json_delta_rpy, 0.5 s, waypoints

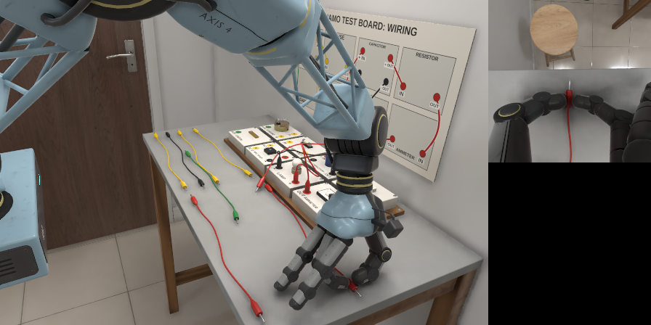R 639 -306 7, -10 -25 -96, -99 12 8, 8, tips 0 -17 157, 30 124 158, 0 14 160, -30 122 160. Camera 241 -652 503, 42 79 -46, 89 -46 0

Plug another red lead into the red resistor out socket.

{"arm": {"position": {"x": -0.8, "y": 0.5, "z": 12.4}, "grip": 0.00, "thumb": {"thumb_x": 0.0, "thumb_y": 3.1, "thumb_z": -1.6}, "index": {"index_x": 0.0, "index_y": -2.0, "index_z": 2.0}, "middle": {"middle_x": 0.0, "middle_y": -6.9, "middle_z": -2.6}, "ring": {"ring_x": 0.0, "ring_y": -1.0, "ring_z": 0.0}}}
